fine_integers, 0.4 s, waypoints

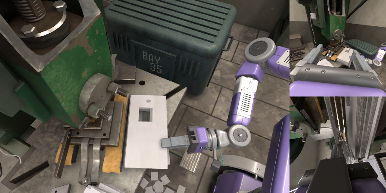R 446 59 88, 84 55 -1, -1 0 -100, 1. L 318 327 334, 80 -59 -7, -60 -79 -14, 94. Camera 389 286 702, 26 -48 -84, -89 -46 -1
44631,5944,8843,-14332,7795,-7660,73,31770,32718,33437,19276,-7829,18796,9400

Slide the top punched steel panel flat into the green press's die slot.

47560,10764,10308,-14292,7765,-7776,0,31752,32736,33437,19271,-7829,18796,9400
